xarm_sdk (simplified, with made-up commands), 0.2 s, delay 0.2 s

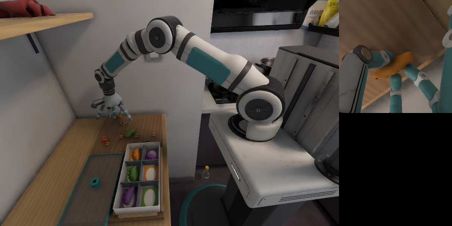R 615 -390 66, 0 0 -100, -21 -98 0, 25, tips 0 -18 146, 100 -32 140, 12 17 146, -13 19 146, -98 -32 141. Base. Camera 366 363 598, -7 -81 -59, -99 11 -3
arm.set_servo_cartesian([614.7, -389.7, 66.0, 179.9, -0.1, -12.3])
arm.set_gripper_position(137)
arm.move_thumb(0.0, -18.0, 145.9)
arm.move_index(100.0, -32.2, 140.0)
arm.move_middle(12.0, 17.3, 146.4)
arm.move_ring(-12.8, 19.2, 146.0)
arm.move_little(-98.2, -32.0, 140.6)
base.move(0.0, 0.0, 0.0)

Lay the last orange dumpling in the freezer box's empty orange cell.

arm.set_servo_cartesian([580.2, -318.2, 101.3, 179.8, -0.5, 6.2])
arm.set_gripper_position(54)
arm.move_thumb(0.0, -13.5, 143.6)
arm.move_index(100.4, -32.3, 140.0)
arm.move_middle(8.0, 11.4, 143.4)
arm.move_ring(-10.2, 15.6, 144.6)
arm.move_little(-92.6, -29.7, 143.7)
